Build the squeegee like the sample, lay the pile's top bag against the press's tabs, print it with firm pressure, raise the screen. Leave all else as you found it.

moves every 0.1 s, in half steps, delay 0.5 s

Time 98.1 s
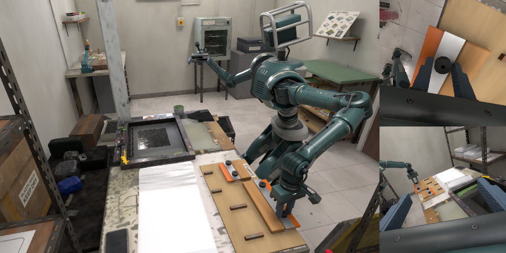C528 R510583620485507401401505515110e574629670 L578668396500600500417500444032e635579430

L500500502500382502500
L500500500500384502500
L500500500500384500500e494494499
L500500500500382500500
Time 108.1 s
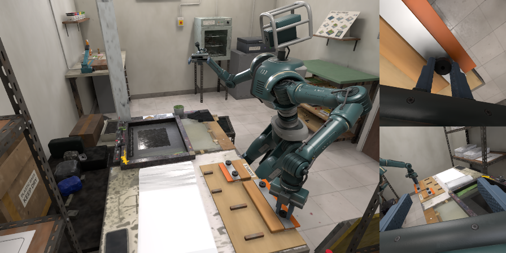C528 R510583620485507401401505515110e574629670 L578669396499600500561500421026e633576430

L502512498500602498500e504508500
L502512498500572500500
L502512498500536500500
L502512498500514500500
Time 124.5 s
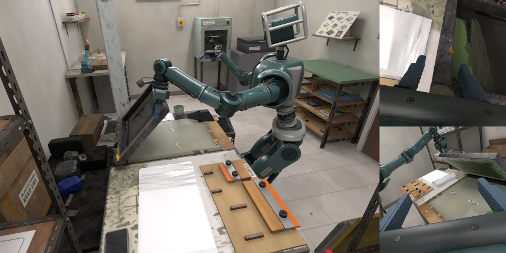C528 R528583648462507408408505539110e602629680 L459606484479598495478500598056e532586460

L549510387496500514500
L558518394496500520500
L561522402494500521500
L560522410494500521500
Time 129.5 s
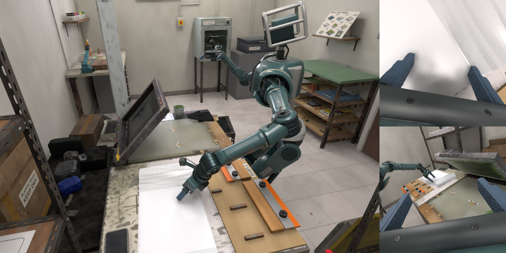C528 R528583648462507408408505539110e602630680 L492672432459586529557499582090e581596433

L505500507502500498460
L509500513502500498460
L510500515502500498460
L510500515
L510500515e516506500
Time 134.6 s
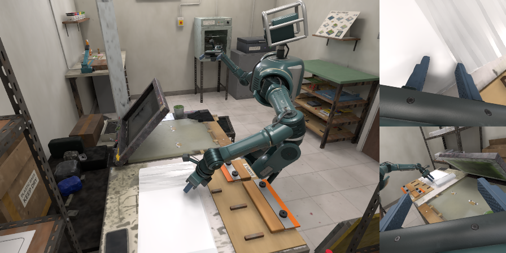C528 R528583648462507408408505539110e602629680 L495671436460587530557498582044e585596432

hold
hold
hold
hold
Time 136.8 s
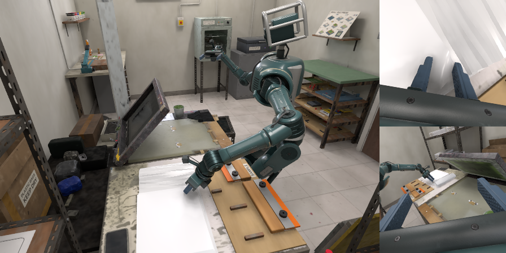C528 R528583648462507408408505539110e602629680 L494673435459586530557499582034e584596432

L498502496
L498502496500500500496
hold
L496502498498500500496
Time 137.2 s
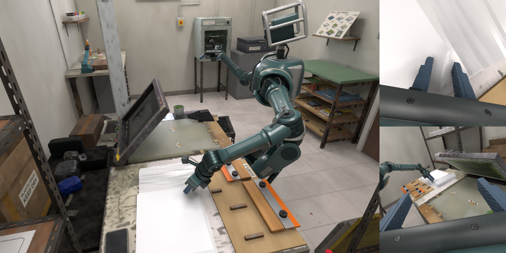C528 R528583648462507408408505539110e602629680 L494673434460587530557498582028e583596433

L496502496
L496502496500500500496
hold
L498502498500500500496
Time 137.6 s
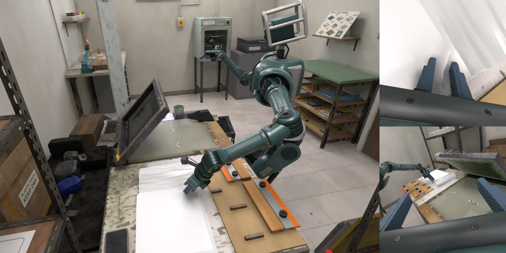C528 R528583648462507408408505539110e602629680 L493673434460586530557498582021e583596433

L498502496
L496502496500500500497
hold
L498502498500500500497
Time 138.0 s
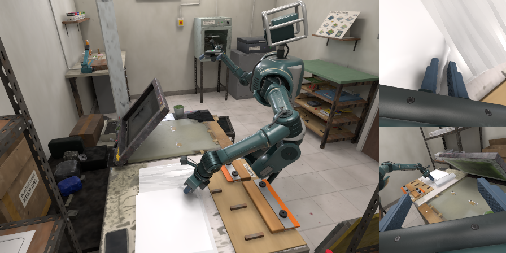C528 R528583648462507408408505539110e602629680 L493673433460587530557499582016e582596433

L498502498
L496502498500500500497
L496502496
L498502496
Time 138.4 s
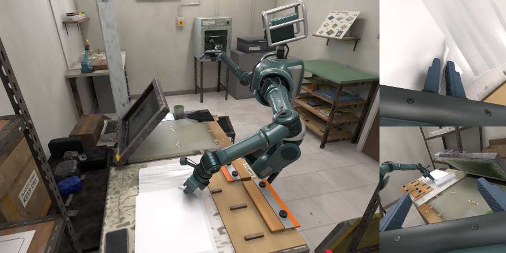C528 R528583648462507408408505539110e602629680 L492673432460587530557499582009e581596433

hold
L498498498500500500497
L498492498
L498476500
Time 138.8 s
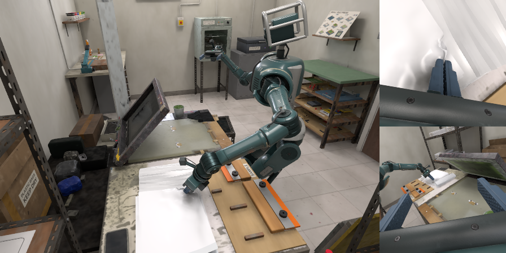C528 R528583648462507408408505539110e602629680 L492673432459586530557499582002e581596433

L500460502500500500506
L499450508
L496446514e516502498
L496450516e516506500
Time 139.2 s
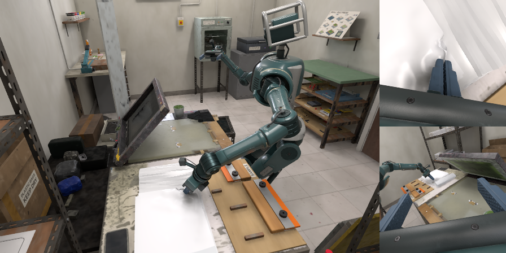C528 R528583648462507408408505539110e602629680 L492672431460587530557499582002e581596433

L496458516e510500499
L499476510
L500494502
hold
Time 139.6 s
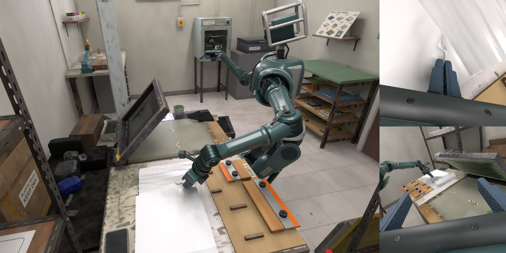C528 R528583648462507408408505539110e602629680 L491662433460587529557499582002e584596432

L500500500
hold
hold
hold
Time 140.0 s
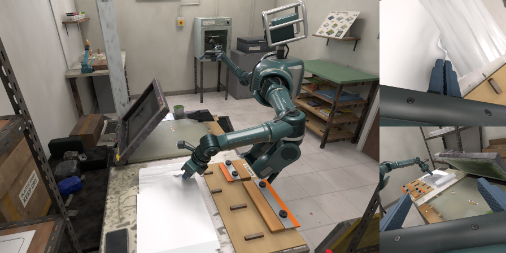C528 R528583648462507408408505539110e602629680 L491656435460587529557499582002e585596432

hold
L500526496
L503550492
L503556492
L503550494
L502544496
L500536498
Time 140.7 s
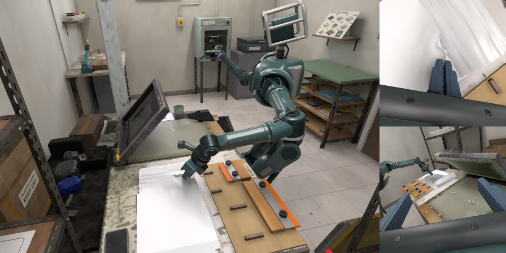C528 R528583648462507408408505539110e602629680 L491658435460587530557499582002e585595432

L500520500
L500506500
hold
hold
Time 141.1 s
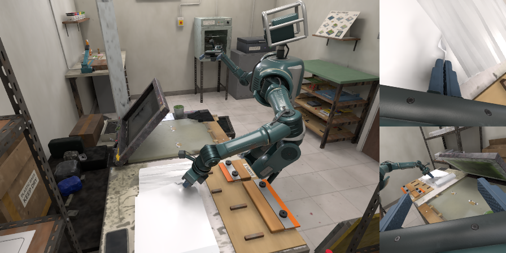C528 R528583648462507408408505539110e602629680 L492670433460586530557499582002e582596433

hold
L500500500500500500532
hold
hold
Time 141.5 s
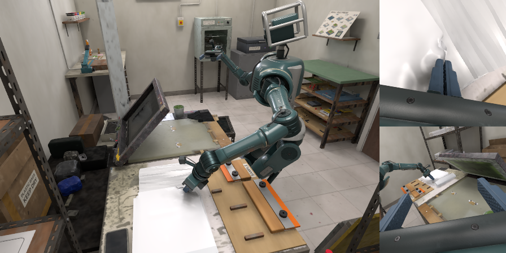C528 R528583648462507408408505539110e602629680 L491672433459586530557499582002e581595433

hold
hold
hold
L500498500
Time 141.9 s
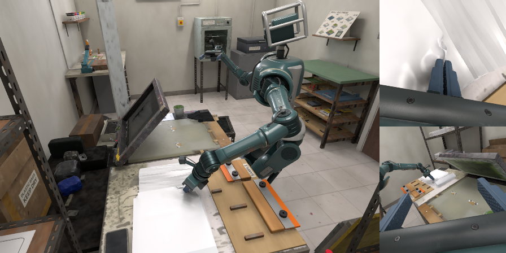C528 R528583648462507408408505539110e602629680 L491672433459586530557499582011e581595433

L500494500
L502486500
L502474500e514506500
L500464500
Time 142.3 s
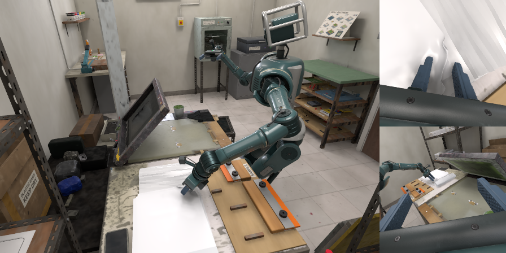C528 R528583648462507408408505539110e602629680 L491672433459586530557499582034e581595433

L498462502
L502468500
L500480500
hold
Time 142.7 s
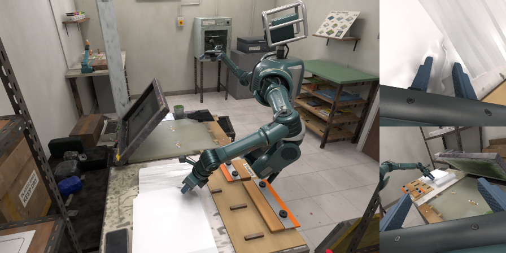C528 R528583648462507408408505539110e603629680 L492668433459586530557499582034e583596433

hold
hold
L483506504510500503496
L467510510519500508500
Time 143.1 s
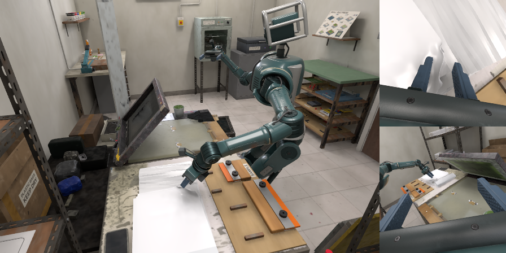C528 R528583648462507408408505539110e603629680 L492662433460587530557499582034e585596432

L456512513523498511500
L454512511525498511500
L465516506519498510500
L477522503511500507500
L492524503506500503500
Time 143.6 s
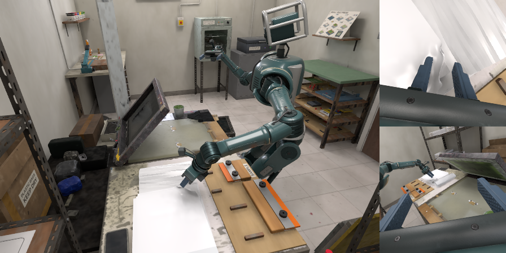C528 R528583648462507408408505539110e603629680 L488663434457583536557494582030e581596433

L496522502
L500522500
L500518500
hold
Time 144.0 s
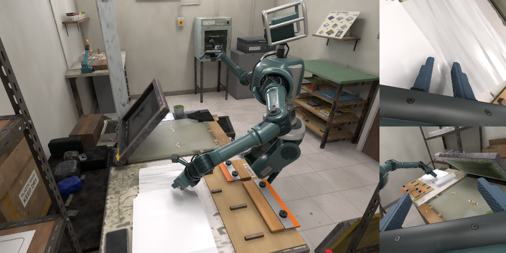C528 R528583648462507408408505539110e603629680 L481666436452574546557487581030e570594435

L500502500
L500502500
hold
hold
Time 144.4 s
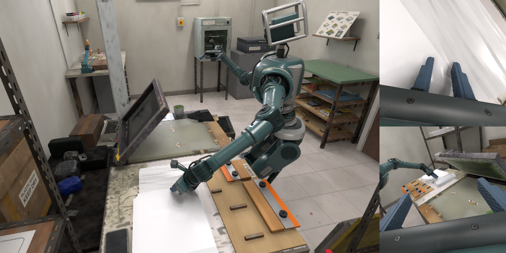C528 R528583648462507408408505539110e603629680 L480671436451573547557486581030e566593437

L500502498500500500496
L498502496
L496504498500500498496
L498504498500500498496
L498504498500500500496
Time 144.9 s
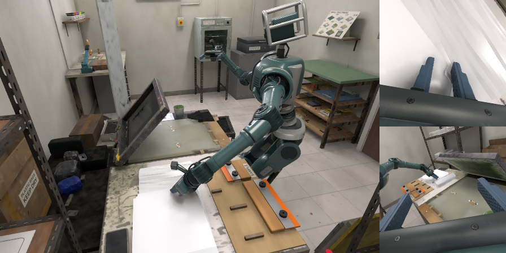C528 R528583648462507408408505539110e603629680 L480672436451573547557486581030e566593437

L498504498500500500496
L498504498500500498497
L500504498
hold
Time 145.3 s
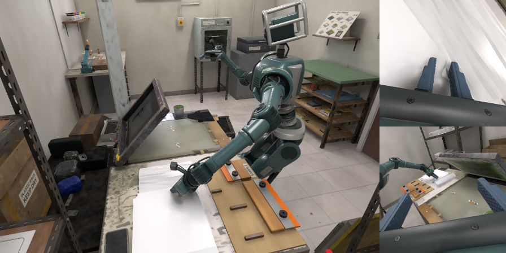C528 R528583648462507408408505539110e603629680 L479672435451573547557486581022e564592437

hold
hold
hold
hold
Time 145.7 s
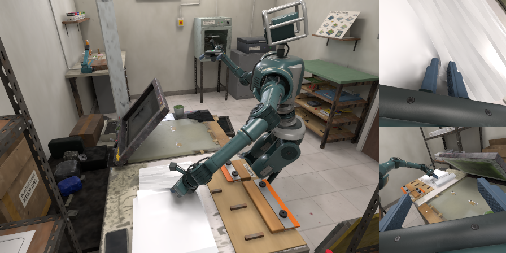C528 R528583648462507408408505539110e603629680 L479672435451573547557486581016e563592438

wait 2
L500504498500500500496
L498504496
L498504496500500498496
L498504498498500498497
L498504498
L498502498500500500497
L500502498
L500504496500500498497
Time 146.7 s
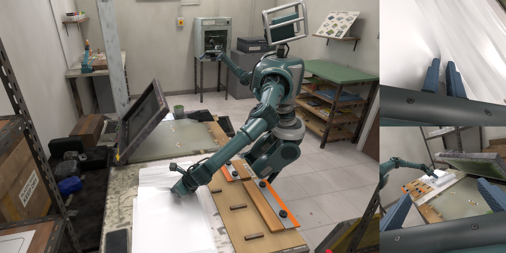C528 R528583648462507408408505539110e603629680 L478672434450573547557486581012e561592438

L498502496
Le498504504
L498502500
hold
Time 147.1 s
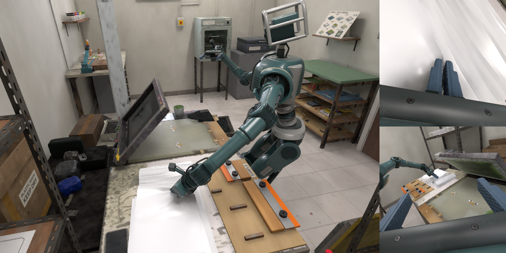C528 R528583648462507408408505539110e603629680 L478672434451573547557486581003e561592439

L500498500500502500506
L500490500
L498474500
L500460502
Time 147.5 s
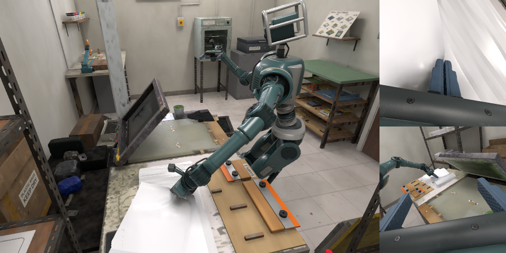C528 R528583648462507408408505539110e603629680 L478672433451574547556486581001e560592439

L504448504e546502483
L505442509e546500483
Re502498502 L505444511e536492488
L505454509500498500500e527494491
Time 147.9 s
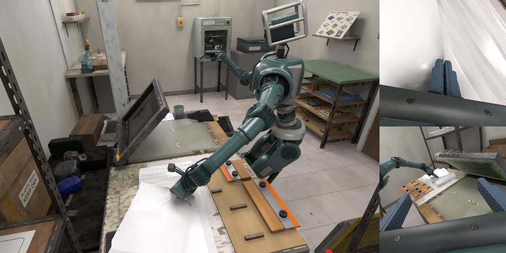C528 R528583648462507408408505539110e603629680 L478670433451574547557486581002e562592438

L502474504e515496494
L498488502502500502500
hold
hold
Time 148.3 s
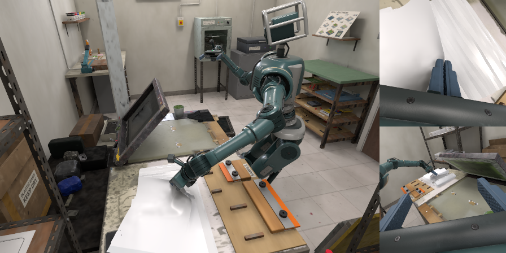C528 R528583648462507408408505539110e603628680 L478659434451574547557486581002e571592435

hold
hold
L493502527500498502500
L488506555500494504500
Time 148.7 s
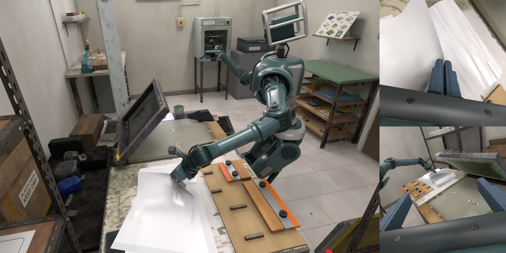C528 R528583648462507408408505539110e603628680 L479654435451574547557486581002e573592434

L488506571500492504500
L487506579500492504500
L485506583500492504500
L485508583502492504500
L485508583501492506500
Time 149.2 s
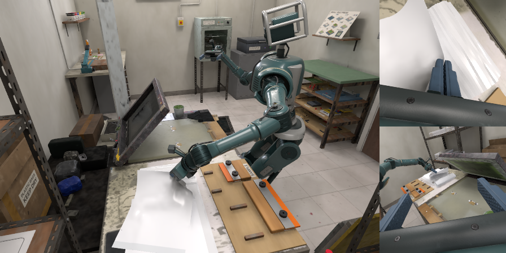C528 R528583648462507408408505539110e603628680 L477655441449573546555487582002e574591434

L484508585502492504500
L485506583500492504500
L487506581500492504500
L488506571502492504500
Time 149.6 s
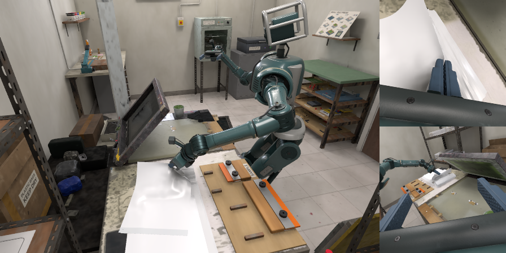C528 R528583648462507408408505539110e603628680 L474657461444571541549489586002e575591434

L490504555502494502500
L495502530
hold
hold
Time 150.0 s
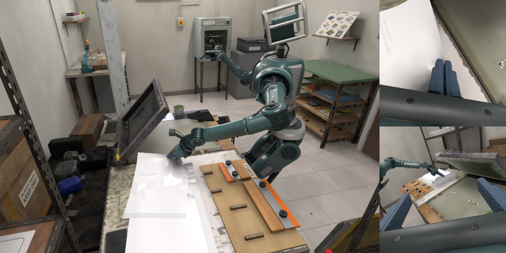C528 R528583648462507408408505539110e603628680 L471659479439570537544491589002e570590435

hold
hold
hold
hold
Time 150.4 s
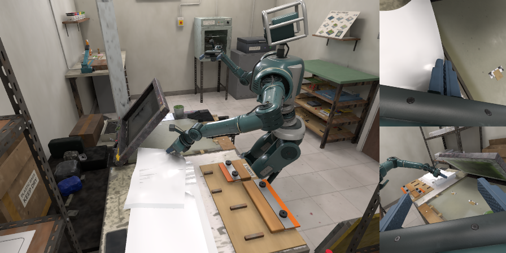C528 R528583648462507408408505539110e603628680 L470659484438569536542491590002e566591436

hold
L500502500
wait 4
L493504525500498502500
L486512553
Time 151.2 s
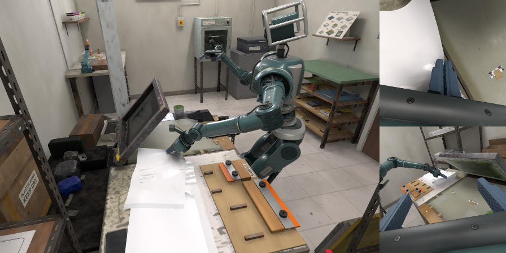C528 R528583648462507408408505539110e603628680 L470659484438569536542491590002e566591436

L480516574498496500500
L476518584498496500500
L474518590500496500500e431512537
L474518590500496500500
L472514589498496502500
L474516588498496500500
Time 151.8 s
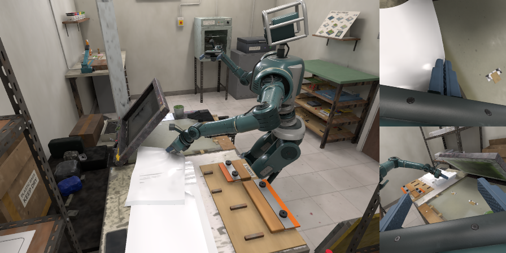C528 R528583648462507408408505539110e603628680 L468661492437569535541492591002e560592439

L470512587
L470510587498498500500
L470510589e444516566
L468508589e448514571
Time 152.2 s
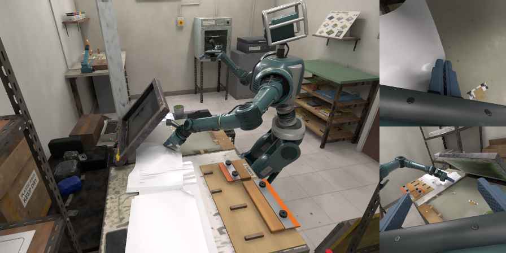C528 R528583648462507408408505539110e603628680 L461666514435569532538494592002e545596448

L468508587498498500500e453514573
L470510587e457518580
L470508585e463518580
L473508581498500500500e469514579
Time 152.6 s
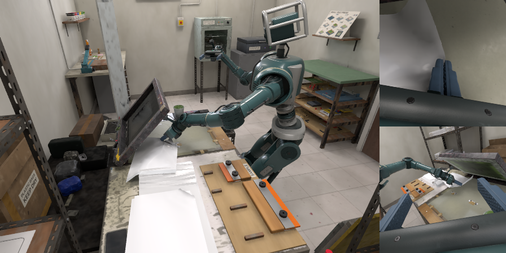C528 R528583648462507408408505539110e603628680 L455668531435570530537495593002e532601462

L478508570e476510572
L481506562
L483506559
L486508557
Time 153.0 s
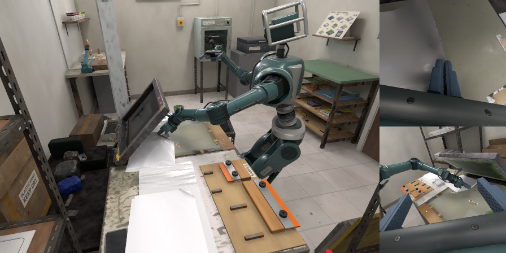C528 R528583648462507408408505539110e603628680 L447670553435570529536496593002e522605479

L486506553498498502500
L487504545
L493502527
hold
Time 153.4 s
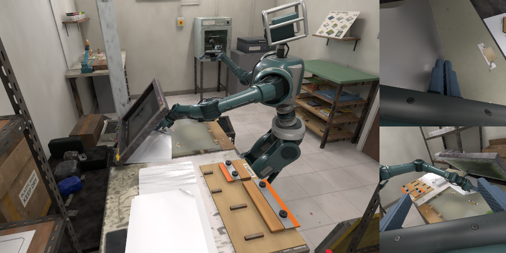C528 R528583648462507408408505539110e603628680 L443672566435571528536497593002e518607494

hold
hold
L500500500
L500500502
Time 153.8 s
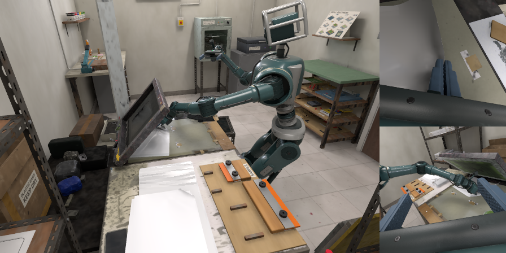C528 R528583648462507408408505539110e603628680 L440673576434571527535498593002e517609505

L497504510500494498500
L496508518498490498500
L498510518498488498500
L498510514500490498500
L499514506
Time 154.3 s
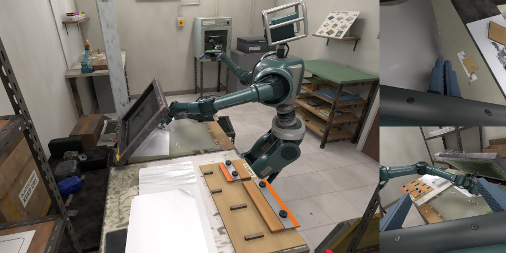C528 R528583648462507408408505539110e603628680 L440673577434570527536498593002e517609505

L500516502
L500514498
hold
L502514498498500498500
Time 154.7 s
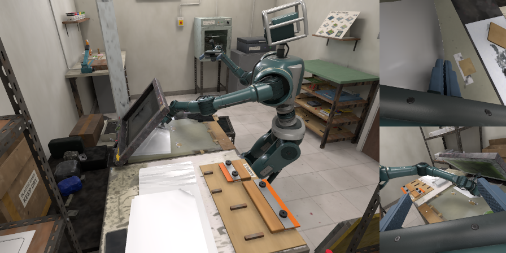C528 R528583648462507408408505539110e603628680 L439675580434572521528498596002e518610512

hold
L502512498498500498518
L502510498
L500506498
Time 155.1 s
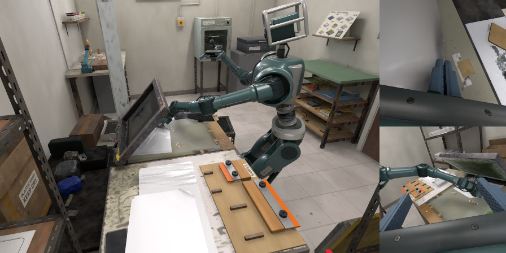C528 R528583648462507408408505539110e603628680 L439676581433571521528498596002e518611513

L500500496
L500488496
L504468498
L512452497e490468481
L525450497
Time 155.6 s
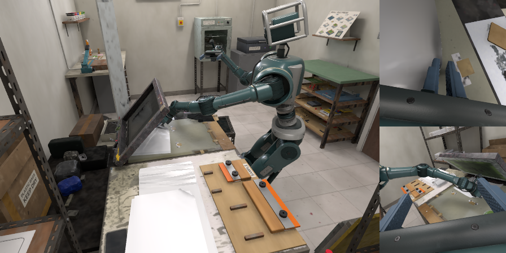C528 R528583648462507408408505539110e603628680 L439676581433571521528498596020e518611513

L537454492498504498500
L560458489498506496500
L576462486498508496500
L582464485497510494500
